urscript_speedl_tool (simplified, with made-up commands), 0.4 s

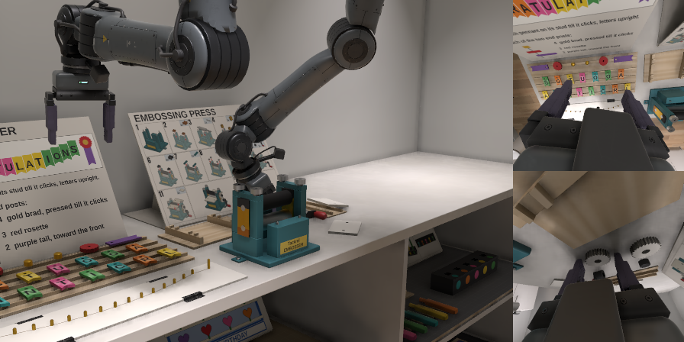R 41 393 1396, 45 87 23, -45 0 89, 57. L -337 160 1120, -7 99 7, 88 3 46, 94. Base. Camera 413, 0 20 98, 100 -1 0

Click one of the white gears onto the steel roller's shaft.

right: speedl(in_tool([0.001, 0.000, 0.000, 0.00, 0.00, 0.00]), a=5)
right: rq_move(209)
left: speedl(in_tool([0.000, 0.000, 0.000, 0.00, 0.00, 0.00]), a=5)
left: rq_move(0)
set_base([0.000, 0.000, 0.000])
